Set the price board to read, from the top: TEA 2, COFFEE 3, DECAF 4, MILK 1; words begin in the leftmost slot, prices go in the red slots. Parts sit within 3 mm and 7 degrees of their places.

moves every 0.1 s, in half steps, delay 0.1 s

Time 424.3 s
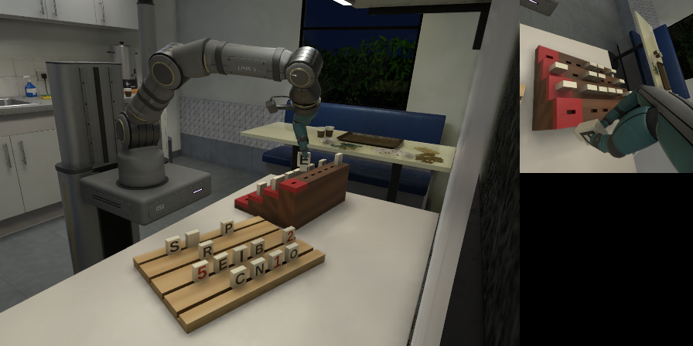C519 R526554447518597483515514598003t513528604i513549605m505538553e443506457

R564498546490606502500m500500502
R558504548491606504500t500504499
R553510551493606505500m500499502
R549512556495606503500t500503499i500497499
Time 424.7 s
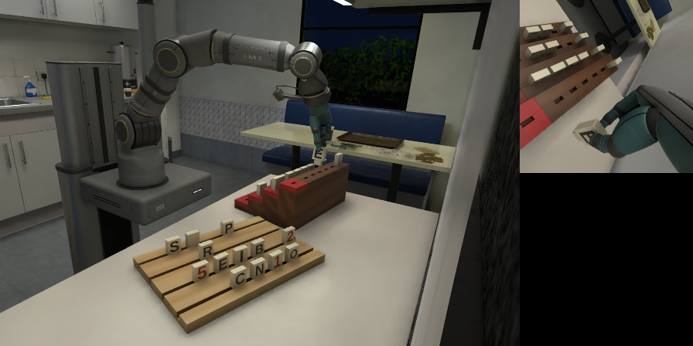C519 R536553455500596471569521570003t513528604i514550606m505537555e444502467

R545516564497606500500m500500502
R542516571498604497500
R539518580500604493500
R538518586501604487500t501505499i501495498
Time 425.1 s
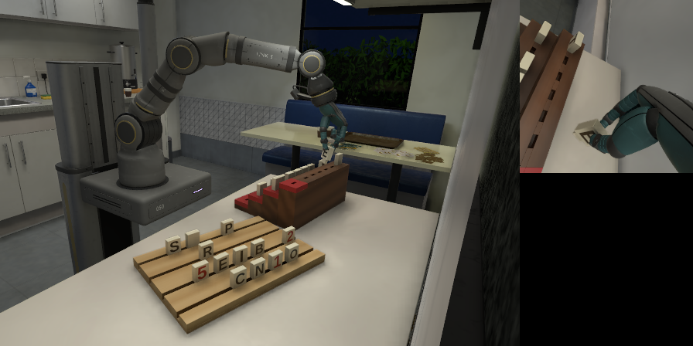C519 R543556466482595475596523517003t513528604i513550606m505537557e450503479

R535518592498602480500m500500499
R532516595494596475500t501506498i501494498
R526514589490582472500t501508498i501493498m500500498
R519512577488566476500m500500498
